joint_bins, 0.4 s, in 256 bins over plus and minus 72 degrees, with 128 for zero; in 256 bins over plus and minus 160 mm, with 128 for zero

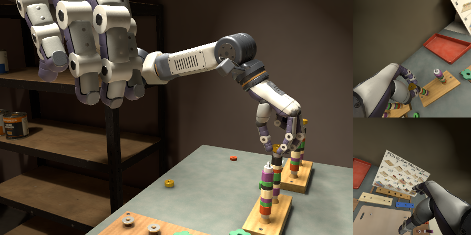R joints 79 6 -67 80 -140 94 -118, 634 52 355, 0 0 -100, 100 0 0, 96, tips 15 -12 123, 21 106 124, 4 106 125, -13 107 122, -28 104 102. L joints 8 48 8 90 41 -67 11, 538 534 151, 1 -1 -100, -96 -27 -1, 13, tips 18 -33 124, 24 -57 125, 7 -65 126, -10 -43 55, -22 -42 51. Torso joints 854. Camera 870 -72 387, -70 67 -25, 69 72 0

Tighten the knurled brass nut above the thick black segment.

128 128 128 128 128 128 128 255 128 128 128 128 128 128 128 128 128 128 128 128 128 128 128 129 128 127 128 128 128 128 89 127 139 129 129 115 129 128 119 128 128 131 131 128 128 128 128
